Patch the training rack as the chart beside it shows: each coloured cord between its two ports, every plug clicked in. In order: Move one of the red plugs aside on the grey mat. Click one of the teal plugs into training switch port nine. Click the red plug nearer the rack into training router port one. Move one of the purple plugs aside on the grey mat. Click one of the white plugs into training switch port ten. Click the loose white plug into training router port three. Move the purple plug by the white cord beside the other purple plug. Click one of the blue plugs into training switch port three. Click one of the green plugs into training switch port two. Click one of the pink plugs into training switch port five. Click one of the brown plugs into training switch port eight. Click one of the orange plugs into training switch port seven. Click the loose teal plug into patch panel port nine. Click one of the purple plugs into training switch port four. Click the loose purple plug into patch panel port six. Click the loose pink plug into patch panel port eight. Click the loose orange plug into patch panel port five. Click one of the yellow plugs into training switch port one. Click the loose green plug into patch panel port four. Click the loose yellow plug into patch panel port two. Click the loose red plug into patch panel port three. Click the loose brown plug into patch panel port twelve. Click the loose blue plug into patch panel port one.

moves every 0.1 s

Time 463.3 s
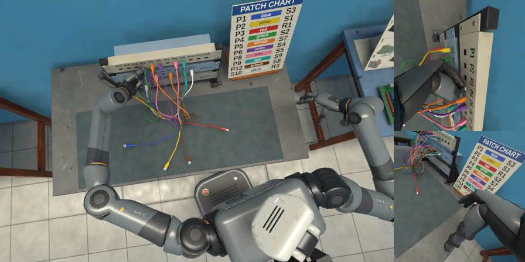C578 R626747323476595481443502582096t517487622i529606623m506607625r482607621e674715227 L450732362562514577537408487008t517466624i524444624m506440624r486458556e435689233

Lt500506500i501490501m500494500r500501504
Lt500505500i501488501m500496500r500502506
Li501488501r500502507
Lt500501500i501488502r500501506
Li501488502r500500504
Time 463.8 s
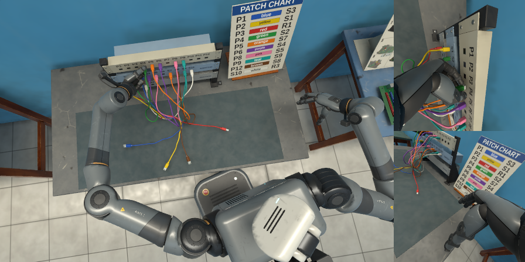C578 R627747323476595482443502582096t517487622i529606623m506607625r482607621e674715227 L450731362562514577537408486018t517472624i525439623m506435624r487460564e435688233

L499502502
L498502501i501488503r500500501
L498502501r500500501
L499502498500499506500
L501502494501497517500
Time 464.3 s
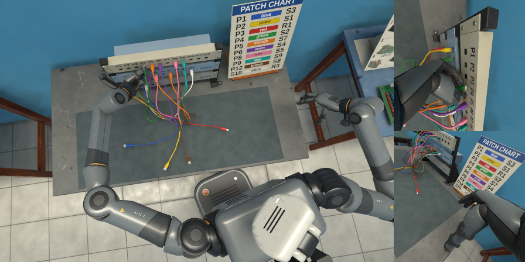C578 R627747323476595481443502582096t517487622i529606623m506607625r482607621e674716227 L450732361561516577540410487022t517472624i525431625m506435624r487460566e435687232

L504501491502495524500
L506500489503495526500i500503500
L506500489502495526500i499507499
L505501492501495525500i499508499e521451515
L504500496502495525500
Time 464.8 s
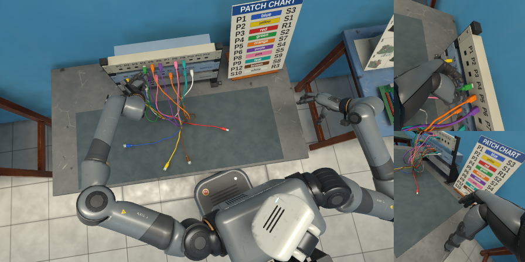C578 R627747323476595481443502582096t517487622i529606623m506607625r482607621e674716227 L451734355542537583578439488022t517472624i525433625m506435624r487460567e440664234

L503500499502494526500
L502499500502493526500
L503499501502493527500
L504500501502493527500e515498525
L506501501503493527500e521496530
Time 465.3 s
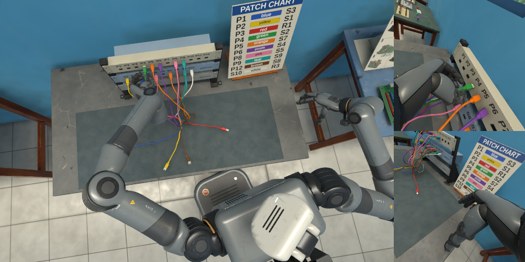C578 R626747323476595481443502582096t517487622i529606623m506607625r482607621e674716228 L451733355512546588599484495020t517472624i525435625m506435624r487460567e447659244

L506502501503493526500e523499531
L505502500503493527500e523504530
L503503499502494522500
L502503499501496513500
L500502499500498506500
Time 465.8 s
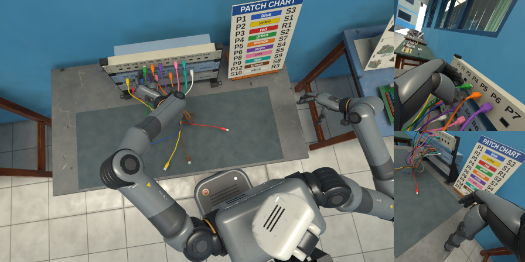C578 R627747323476595481443502582096t517487622i529606623m506607625r482607621e674716227 L452733356487541590597524503020t517471624i525435625m506435624r487460567e457660257

hold
L500502500t499500499
hold
hold
hold
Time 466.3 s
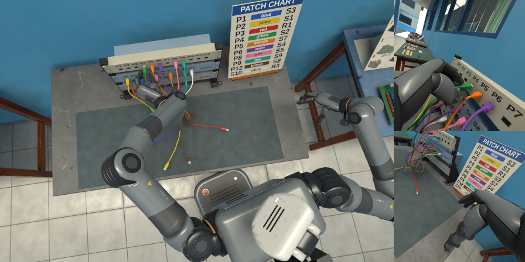C578 R626747323476595481443502582096t517487622i529606623m506607625r482607621e674716227 L452733355485541590597526504019t517471623i525435625m506435624r487460567e457661257

hold
hold
L500501500t499501501
hold
hold
Lt499501500
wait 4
Lt498501500
hold
hold
hold
L499499499501500501500t500499500i500502500
L499498497t501495500i499506500m500504500
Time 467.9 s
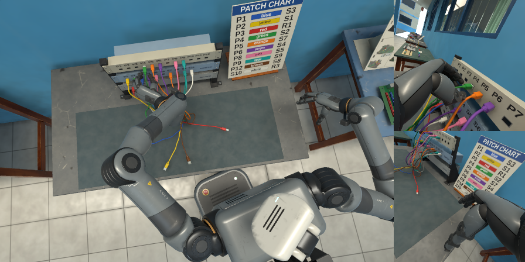C578 R626747323476595481443502582096t517487622i529606623m506607625r482607621e674716227 L452733355485541590596526504019t516471623i525436625m506435624r487460567e457661257

L500499498
Lt501495500i499506500m500504500
Lt500496500i499506500m500504500
Lt500496500i499506499m500504500
L500500501t500496500i500501499m500505500
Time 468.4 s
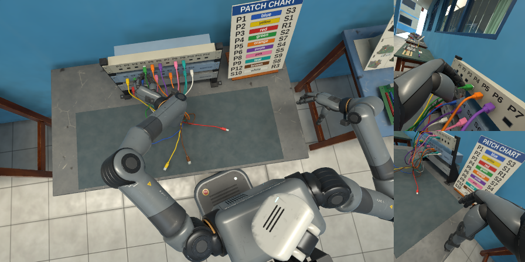C578 R626747323476595481443502582096t517487622i529606623m506607625r482607621e674716228 L452733355485540590596527504005t517464624i524444625m506441624r487460567e457661257

Lt500495500m500505500
L500500502t500495500m500505500
Lt500494500m500505500
L500499503t500500499i500501500m500505500
L499499505i500501500m500505500
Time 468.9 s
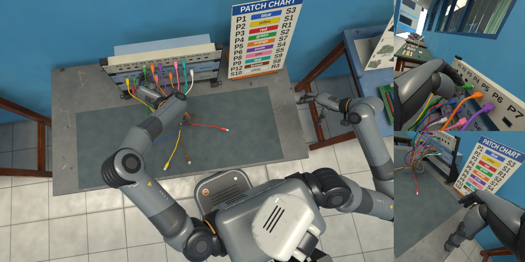C578 R626747323476595481443502582096t517487622i529606623m506607625r482607621e674716228 L452733355485540590596527504000t516461624i524442625m506450625r487460567e457661257

L499500508t501490497i500505499m500503498
L500500510500500500500t503475491i499510496m500507495r500500498
L500501513t506463483i499516493m500512491r500500497
L499501515t507463480i498519492m500514491
L500502518r500500497
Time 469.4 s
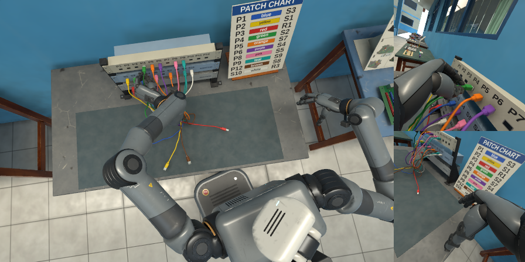C578 R626747322476595482443501582096t517487622i529606623m506607625r482607621e674716228 L451733356484540590596526506000t516458623i524443624m506452623r487460564e458662258

R500502504 L501503519r500500497
L503503519r500500497
L504503515r500500497
L502502513
L500501510r500499497
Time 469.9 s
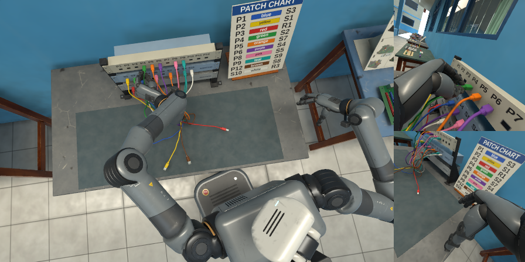C578 R626747322476595482443502582096t517487622i529606623m506607625r482607621e674716228 L451733357483540590596526506000t516457623i524442625m506453623r487460559e458662259

L500501509
L500501509
L500501509r500499499
L500501509
L500501509
hold
Li498518492m500512492r500499500
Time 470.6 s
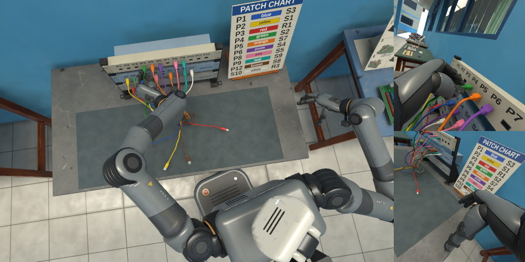C578 R627747322476595482443502582096t517487622i529606623m506607625r482607621e674716227 L451733357484540590596526505000t516458623i524442625m506453623r487458557e458662258

R499501504 L500501508t505475488i499513495m500505496r500500502
Lt502497497i500501498m500493500r500502506
R499502503 L500500507t501512500i501494500m500484502r500501507
L500499504t501515501i501493501m500485502r500501506
L502496497t502515501i501491502r500501505
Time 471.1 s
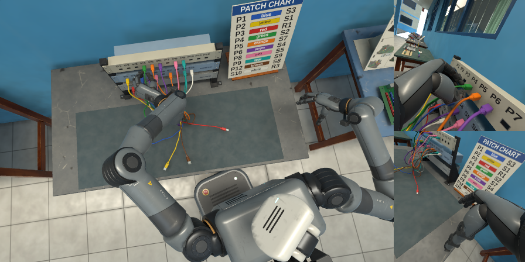C578 R626747323476595481444502582096t517487622i529606623m506607625r482607621e674716228 L452732357485540590596526504015t517469623i525439624m506437624r487459565e458661258

L503492487500499500500t501507501i501491502r500501503
L506486471498491500500t500502500i500496500
R500499499 L508480460497483500500t500499500i500501500
L510478455496478499500
L512481455495475499500t500499500
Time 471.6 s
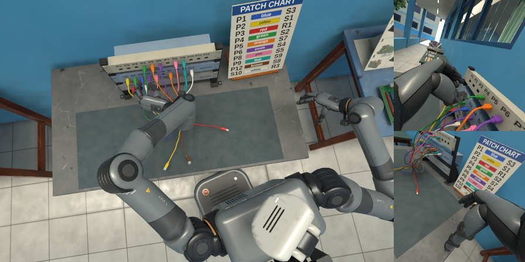C578 R626747323476595481444502583096t517487622i529606623m506607625r482607621e674716228 L455723338463544581592527528021t517472624i525434625m506435625r487460567e457654254

L513487455495473498500e511492505
L514493454495472498500e516492509
R500500500 L515496453495472498500e523488511
L516499453496473497500e527485511
L516500452496473497500e527485509
